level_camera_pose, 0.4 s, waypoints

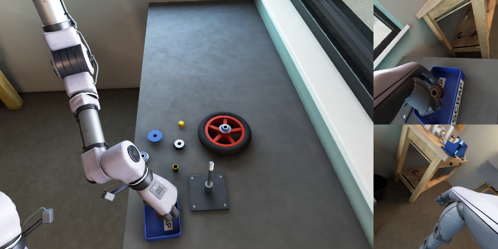R -322 654 66, 0 100 0, 34 0 -94, 96, tips 15 -12 123, 26 105 124, 5 106 125, -16 106 122, -40 102 103. L -84 706 258, -2 99 10, -84 -7 53, 23, tips 14 -30 123, 22 -68 125, 5 -66 125, -12 -43 55, -28 -40 51. Base. Camera 735, -1 77 63, 100 1 0
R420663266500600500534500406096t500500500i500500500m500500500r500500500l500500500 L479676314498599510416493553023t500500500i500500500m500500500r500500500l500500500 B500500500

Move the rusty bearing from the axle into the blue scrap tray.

L479679314498599510416493553024t500501500i500499500m500499500
